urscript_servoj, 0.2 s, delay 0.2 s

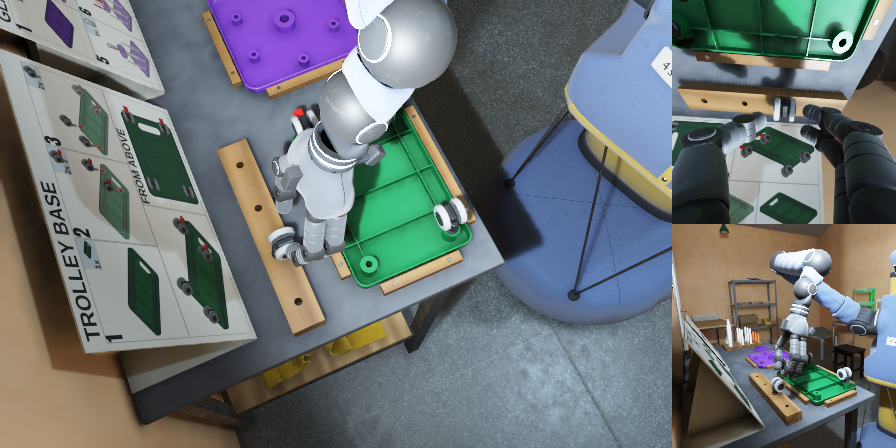R joints 140 39 -123 119 -74 12 91, 728 -250 111, 34 -11 -93, 31 95 0, 47, tips 0 -35 176, 15 34 179, -15 34 178. Torso joints 359. Base. Camera 866 29 917, -21 -28 -94, -74 67 -4
servoj([2.4464, 0.6814, -2.1482, 2.0804, -1.2949, 0.2105, 1.5942])
rq_move(177)
set_thumb([0.000, -0.035, 0.176])
set_index([0.015, 0.034, 0.179])
set_middle([-0.015, 0.034, 0.178])
set_torso([0.359])
set_base([0.000, 0.000, 0.0000])

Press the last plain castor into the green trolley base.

servoj([2.3942, 0.6895, -2.1593, 2.0775, -1.2724, 0.1531, 1.5977])
set_thumb([0.000, -0.036, 0.176])
set_base([0.000, 0.000, -0.0001])
